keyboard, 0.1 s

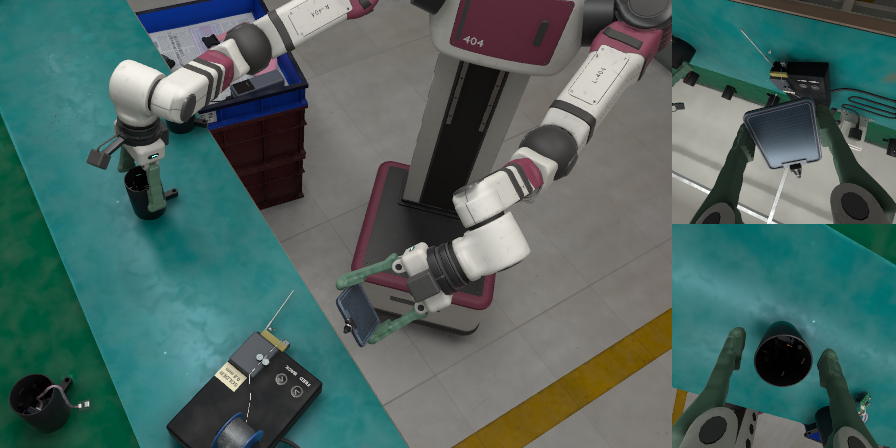R -278 902 681, -13 99 -11, -62 0 78, 90. L 89 816 412, -81 56 -19, 52 52 -68, 72. Camera 976, 5 83 56, 100 -6 0

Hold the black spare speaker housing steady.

L> x9
